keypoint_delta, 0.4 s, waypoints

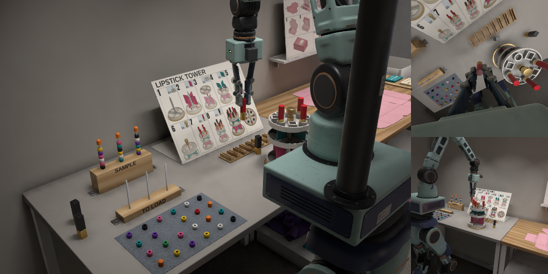R 105 423 1155, -1 100 -1, 90 1 43, 17. Base. Camera 1408, -1 43 90, 100 3 0

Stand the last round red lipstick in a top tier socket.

R586476533516500507485500493
